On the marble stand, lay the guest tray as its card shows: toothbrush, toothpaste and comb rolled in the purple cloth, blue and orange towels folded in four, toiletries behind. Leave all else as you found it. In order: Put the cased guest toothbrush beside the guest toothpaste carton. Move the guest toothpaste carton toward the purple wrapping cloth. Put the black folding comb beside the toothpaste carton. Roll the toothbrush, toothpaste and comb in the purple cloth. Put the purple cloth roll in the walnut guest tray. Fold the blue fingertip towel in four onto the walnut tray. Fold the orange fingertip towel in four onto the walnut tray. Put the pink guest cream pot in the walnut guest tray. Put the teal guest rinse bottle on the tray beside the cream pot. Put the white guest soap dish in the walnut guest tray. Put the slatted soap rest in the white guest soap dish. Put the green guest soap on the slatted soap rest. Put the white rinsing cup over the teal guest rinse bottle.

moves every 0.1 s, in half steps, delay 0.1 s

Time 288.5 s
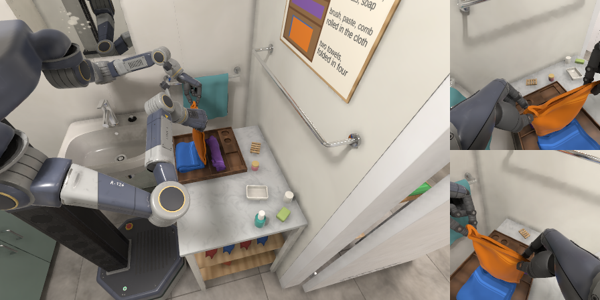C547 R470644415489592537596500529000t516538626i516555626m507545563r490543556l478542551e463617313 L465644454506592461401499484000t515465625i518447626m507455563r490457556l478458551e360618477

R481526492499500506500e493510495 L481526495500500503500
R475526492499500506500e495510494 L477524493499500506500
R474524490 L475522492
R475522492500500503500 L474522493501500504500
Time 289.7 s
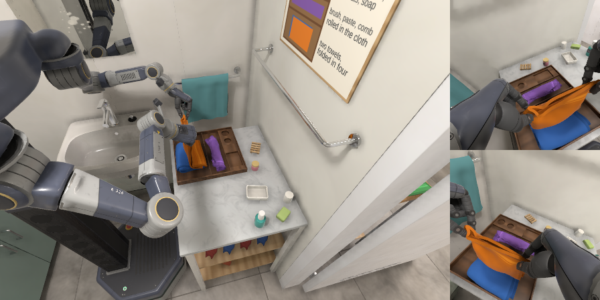C547 R456660412483592535595507529000t516538626i516555626m507545563r490543556l478542551e457627310 L450661451500592460402493484000t515465625i518447626m507455563r490457556l478458551e347625467

R484526493500500503500 L479526494500502503500
R485526494 L481526495
R487526493498500501500 L482526494501500504500
R488522494500500503500 L485522494
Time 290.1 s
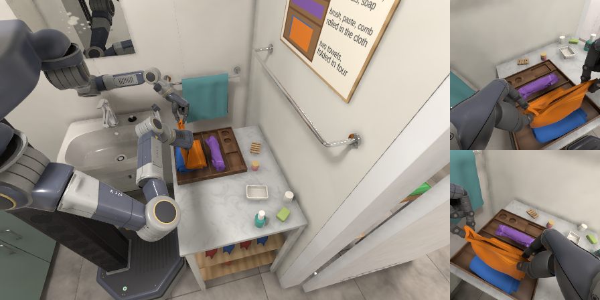C547 R453666412481592535595509529000t516538626i516555626m507545563r490543556l478542551e455629310 L446667450498591460402491484000t515465625i518447626m507455563r490457556l478458551e343627464

R491516495 L486516496
R493512495 L490512498
hold
R497500497
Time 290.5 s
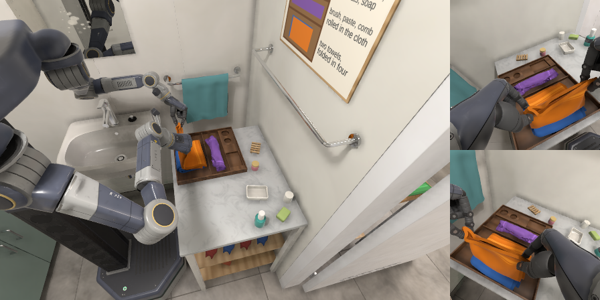C547 R451670411480592535595510529000t516538626i516555626m507545563r490543556l478542551e454631309 L444670449497591460402490484000t515465625i518447626m507455563r490457556l478458551e342628462

hold
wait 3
R499504498 L497504497
R500512497498500501500 L499510498500500503500
R500520497498500504500e500500497 L499518498
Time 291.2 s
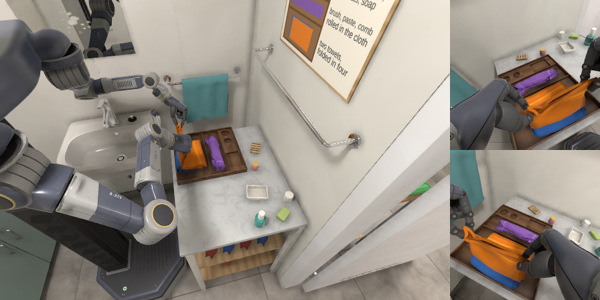C547 R451671411480592534595510529000t516538626i516555626m507545563r490543556l478542551e453631309 L444671449497591460402489484000t515465625i518447626m507455563r490457556l478458551e342628462

R502526499e500500497 L502522499501500504500
R506528498499500506500 L503526500499500506500
R507530499499500506500 L504528499499500506500e517498512
R509530498499500506500 L507528499499500506500e519500511
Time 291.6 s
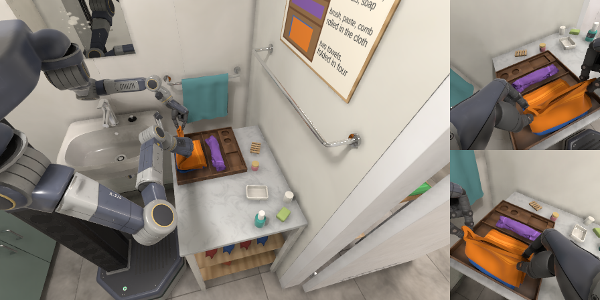C547 R452677411476591533595514529000t516538626i516555626m507545563r490543556l478542551e453632308 L444677449493591459402485484000t515465625i518447626m507455563r490457556l478458551e345629463

R509530498498500507500 L508528501499500506500
R513528500498500507500 L511526501499500508500
R517526502498500507500 L514526501499500508500
R520526502498500507500 L518526503499500508500
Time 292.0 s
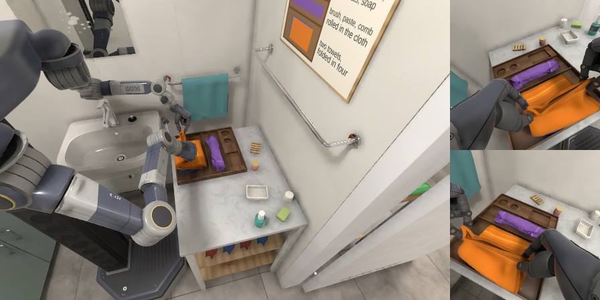C547 R455684412472590532594519529000t516538626i516555626m507545563r490543556l478542551e452632309 L447683450488590458403480485000t515465625i518447626m507455563r490457556l478458551e350630465

R522526502498500510500 L522526502499500508500
R524524504498500510500 L524524504499500508500
R525522503498500510500 L524522504499500508500
R525522503498500510500 L524522504500500510500
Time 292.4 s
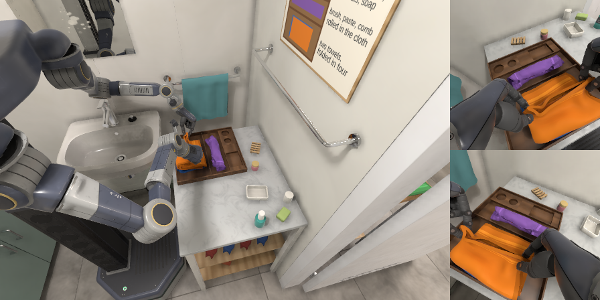C547 R459690413465589530592527528000t516538626i516555626m507545563r490543556l478542551e453632311 L452689451482588457405473485000t515465625i518447625m507455563r490457556l478458551e359631468

R525520503498500510500e510488515 L524522504500500510500
R524518504498500510500e511486517 L524520504500500510500
R521516504498500510500 L521516504499500508500
R518512501498500507500 L515510503498500507500
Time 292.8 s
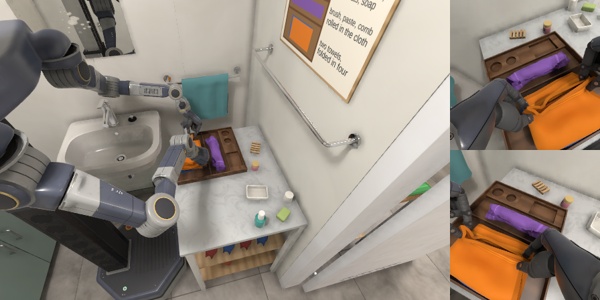C547 R465694414458587528590534528000t516538626i516555626m507545563r490543556l478542551e454630315 L457694452474586456407465486000t515465625i518447625m507455563r490457556l478458551e369630470

R512506498 L511506501499500506500
R506502498500500503500 L506502501
hold
hold
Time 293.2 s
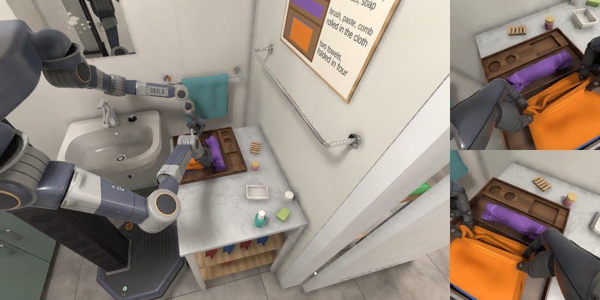C547 R467696415455585527588538527000t516538626i516555626m507545563r490543556l478542551e455629316 L459695453472585455409462486000t515465625i518447625m507455563r490457556l478458551e372629470

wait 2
Rt500513495i502489496m500499501r500500501l500499501 L499498498t501490496i500508497m500500501r500500501l500500501
R499496498t499500498i500502499m500500502r500497503 Lt500500499i498496500m499501506r500501502l501501504
Rt499488499i499514500m500497508r500497506l501497505 L499496498t500510499i497484500m499502508r500502506l501502507
R500496497t499485499i498518500m500499507r500499505l501498505 Lt500512500i498481500m500501506l500502504
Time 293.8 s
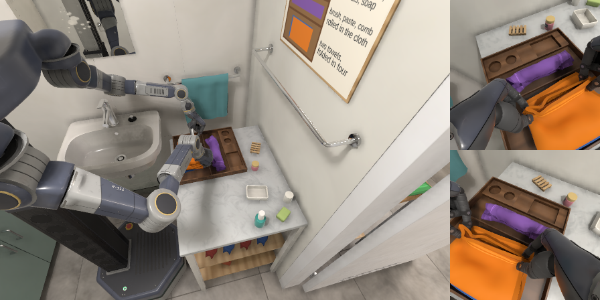C547 R467695415455585527589538527000t516537625i516557626m507545564r490541558l478541552e455629316 L459695453472585456409462486000t515466624i516445625m506456566r490458558l479459553e372629470

R500496497t499484499i499516499r500500504 L500496497t500512500i499484500
R499494498t500492499i500506499m500500502r500500502l500500502 L500496497t500506500i500493500m500500502r500500502l500500502
Rt500498500i500500499m500500502r500500502l500500502 Lt500502500i500499500m500500502r500500502
R499496498i500498500m499500504r500500502 L499496498m500500504r500500502
